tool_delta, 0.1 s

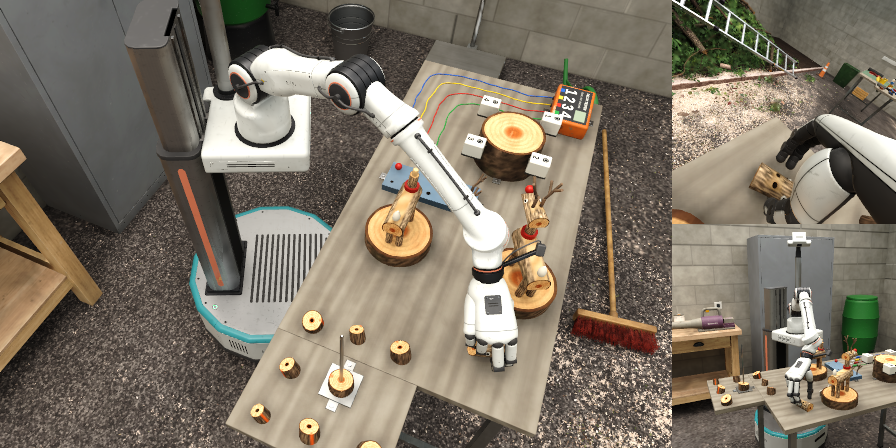R 372 1139 507, 17 99 1, -3 1 -100, 59, tips 21 26 177, 34 106 178, 9 106 178, -14 57 93, -31 55 84. Base. Camera 2026, 0 80 60, 100 0 0

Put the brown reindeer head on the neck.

R498501513500500500499t500500500i501499500m500500500r500500500l501500500 B500500500
